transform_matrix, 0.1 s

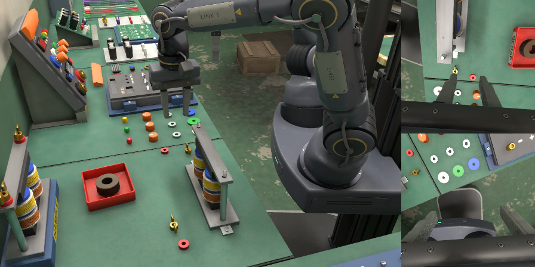R 360 -112 233, 0 0 -100, 0 -100 0, 110. L 457 137 167, 0 0 -100, 95 30 0, 38. Base. Camera 378 906 604, 2 -84 -55, -100 -2 0
right matrix: 1.000 0.000 -0.001 0.360 0.000 -1.000 -0.001 -0.112 -0.001 0.001 -1.000 0.233; gripper: 0.110
left matrix: -0.301 0.954 -0.003 0.457 0.954 0.301 0.001 0.137 0.002 -0.003 -1.000 0.167; gripper: 0.038
base: 0.000 0.000 0.000

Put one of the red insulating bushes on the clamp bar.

left matrix: -0.301 0.954 0.001 0.483 0.954 0.301 -0.001 0.100 -0.001 0.001 -1.000 0.139
